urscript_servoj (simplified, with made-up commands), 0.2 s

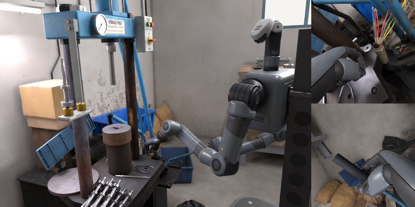R joints -4 11 -54 90 -49 -91 -90, 431 -154 513, 79 -61 0, -12 -16 -98, 17, tips 17 30 124, 25 63 125, 6 64 125, -14 64 121. L joints 3 13 -18 104 -13 -71 37, 565 237 552, 5 6 -100, -96 -26 -7, 0, tips 35 -77 95, 30 -110 120, 6 -40 64, -13 -38 59. Torso joints 406. Base. Camera -315 1150 1168, 66 -71 -24, -74 -67 -4
right: servoj([-0.0644, 0.1906, -0.9494, 1.5636, -0.8624, -1.5864, -1.5661])
right: rq_move(209)
right: set_thumb([0.017, 0.030, 0.124])
right: set_index([0.025, 0.063, 0.125])
right: set_middle([0.006, 0.064, 0.125])
right: set_ring([-0.014, 0.064, 0.121])
left: servoj([0.0584, 0.2205, -0.3068, 1.8074, -0.2274, -1.2328, 0.6476])
left: rq_move(255)
left: set_thumb([0.035, -0.077, 0.095])
left: set_index([0.030, -0.110, 0.120])
left: set_middle([0.006, -0.040, 0.064])
left: set_ring([-0.013, -0.038, 0.059])
set_torso([0.406])
set_base([0.000, 0.000, 0.0000])

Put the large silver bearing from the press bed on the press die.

right: servoj([-0.0645, 0.1908, -0.9498, 1.5631, -0.8630, -1.5862, -1.5652])
right: rq_move(210)
right: set_index([0.025, 0.064, 0.125])
right: set_middle([0.006, 0.064, 0.124])
left: servoj([0.1374, 0.2324, -0.3508, 1.6753, -0.2700, -1.1243, 0.7758])
left: set_thumb([0.035, -0.078, 0.095])
left: set_index([0.029, -0.110, 0.121])
left: set_ring([-0.013, -0.037, 0.060])
set_base([0.000, 0.000, -0.0003])
